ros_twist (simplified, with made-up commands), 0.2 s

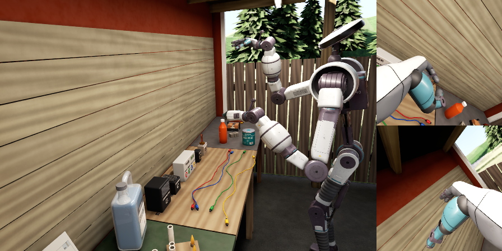R 746 -81 1610, 80 56 -20, 60 -76 25, 119, tips 21 -14 152, 30 130 154, 6 130 155. L 602 275 1148, 55 -77 -32, -81 -58 0, 10, tips 24 -36 133, 26 -80 135, 8 -54 93. Base. Camera -206 1795 1599, 59 -76 -28, -80 -60 -7

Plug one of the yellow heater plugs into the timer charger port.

right_twist: {linear: {x: 0.000, y: 0.000, z: 0.000}, angular: {x: 0.00, y: 0.00, z: 0.00}}
right_gripper: {position: 0.119}
right_thumb: {thumb_x: 0.000, thumb_y: 0.000, thumb_z: 0.000}
right_index: {index_x: 0.000, index_y: 0.000, index_z: 0.000}
right_middle: {middle_x: 0.000, middle_y: 0.000, middle_z: 0.000}
left_twist: {linear: {x: -0.083, y: -0.074, z: -0.198}, angular: {x: 0.34, y: 0.33, z: 0.08}}
left_gripper: {position: 0.010}
left_thumb: {thumb_x: 0.000, thumb_y: 0.000, thumb_z: 0.000}
left_index: {index_x: 0.000, index_y: 0.000, index_z: 0.000}
left_middle: {middle_x: 0.000, middle_y: 0.000, middle_z: 0.000}
cmd_vel: {linear: {x: 0.000, y: 0.000}, angular: {z: 0.00}}
